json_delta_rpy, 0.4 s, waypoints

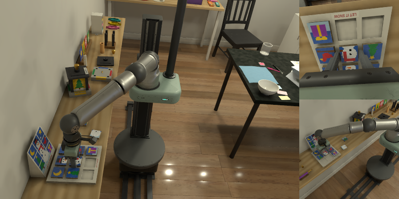R 650 -318 870, 0 1 -100, 100 0 0, 52. Base. Camera 1343 -91 1799, -78 7 -63, 1 100 10

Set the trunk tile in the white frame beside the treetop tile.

{"arm": {"position": {"x": -44.1, "y": -3.3, "z": 43.3}, "rotation": {"roll": 0.0, "pitch": 0.0, "yaw": -0.2}, "grip": 0.60}, "base": {"forward": 0.1, "left": 0.0, "turn_left": 0.0}}
